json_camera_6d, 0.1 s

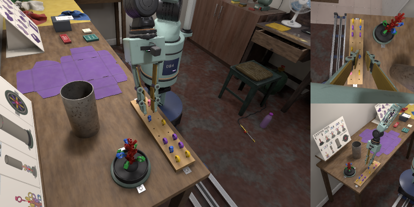R -24 9 687, 6 93 37, -92 20 -35, 27. Base. Camera 579, 8 -74 -67
{"arm": {"position": [-0.024, 0.009, 0.687], "rotation": [0.396, 0.322, -0.860, -0.916, 0.200, -0.347], "gripper": 0.027}, "base": [0.000, 0.000, 0.000]}

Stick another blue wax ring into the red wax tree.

{"arm": {"position": [-0.022, 0.018, 0.703], "rotation": [0.454, 0.271, -0.848, -0.884, 0.257, -0.391], "gripper": 0.027}, "base": [0.000, 0.000, 0.000]}
